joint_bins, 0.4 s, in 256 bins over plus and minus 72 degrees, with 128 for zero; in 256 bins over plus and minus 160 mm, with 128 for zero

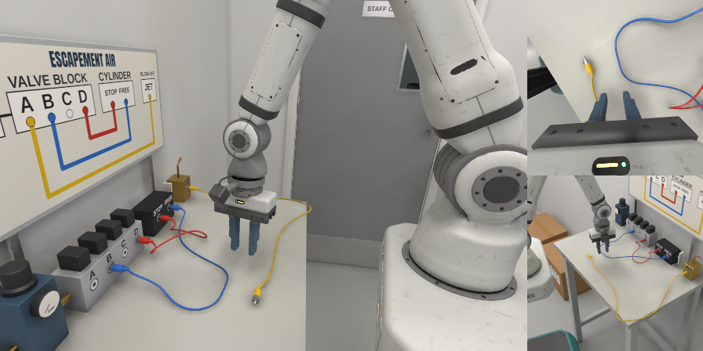R joints -5 24 134 4 22 -87, 432 41 70, 0 3 -100, 100 -2 0, 28. Torso joints 553. Base. Camera 220 510 418, 33 -88 -36, -93 -36 4

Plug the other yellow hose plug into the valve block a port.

115 124 137 126 123 123 66 128 128 128 128
